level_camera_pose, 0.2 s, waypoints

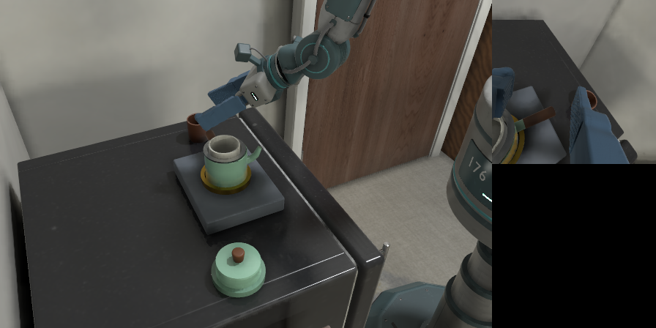R -60 483 784, -76 56 32, 33 -10 94, 69. Base. Camera 635, 0 64 77, 100 0 0
R485621446424556532533490594069 B500500500

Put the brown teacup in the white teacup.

R480625459426557535536490593069
